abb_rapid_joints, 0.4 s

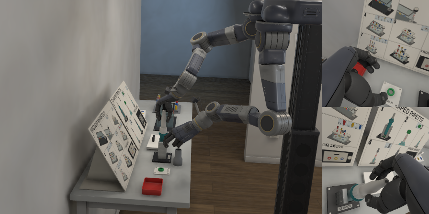R joints 28 68 -119 90 30 -79 122, 483 -150 204, 0 0 -100, 81 -59 0, 30, tips 15 25 124, 24 69 126, 6 69 125, -10 40 66, -21 39 59. L joints -81 -14 32 90 140 52 -57, 431 42 162, 39 -46 -80, -76 -66 1, 49, tips 15 -15 124, 24 -79 125, 6 -78 125, -10 -40 66, -21 -39 60. Torso joints 805. Base. Camera 365 1765 831, 7 -96 -28, -100 -8 3
T_ROB_R: MoveAbsJ [28.3,68.0,-119.4,89.6,30.0,-79.1,121.5], vmax, fine, tool0;
T_ROB_R: g_MoveTo 29.6;
T_ROB_R: Set_thumb [15.2,24.6,124.1];
T_ROB_R: Set_index [23.8,68.9,125.5];
T_ROB_R: Set_middle [6.4,69.5,125.1];
T_ROB_R: Set_ring [-10.1,39.9,65.7];
T_ROB_R: Set_little [-21.0,38.6,59.3];
T_ROB_L: MoveAbsJ [-80.5,-13.6,32.3,90.3,139.5,52.3,-57.2], vmax, fine, tool0;
T_ROB_L: g_MoveTo 48.8;
T_ROB_L: Set_thumb [14.8,-14.9,124.3];
T_ROB_L: Set_index [24.1,-78.9,125.5];
T_ROB_L: Set_middle [6.1,-78.5,125.0];
T_ROB_L: Set_ring [-9.6,-39.9,65.9];
T_ROB_L: Set_little [-21.1,-39.2,59.7];
Set_torso [805.1];
Set_base [0.0,0.0,0.0];

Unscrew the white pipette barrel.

T_ROB_R: MoveAbsJ [14.0,60.5,-99.3,66.6,45.4,-102.2,148.0], vmax, fine, tool0;
T_ROB_R: Set_thumb [15.3,24.6,124.1];
T_ROB_R: Set_index [23.8,69.7,125.5];
T_ROB_R: Set_middle [6.4,69.4,125.1];
T_ROB_R: Set_ring [-10.2,39.8,65.9];
T_ROB_R: Set_little [-20.7,38.6,59.3];
T_ROB_L: MoveAbsJ [-80.6,-13.5,32.2,90.1,139.3,52.2,-57.0], vmax, fine, tool0;
T_ROB_L: g_MoveTo 48.6;
T_ROB_L: Set_index [24.1,-78.9,125.4];
T_ROB_L: Set_middle [6.1,-78.4,125.0];
T_ROB_L: Set_ring [-9.6,-39.7,65.8];
T_ROB_L: Set_little [-20.9,-39.0,59.9];
Set_torso [806.1];
Set_base [0.0,0.1,0.0];
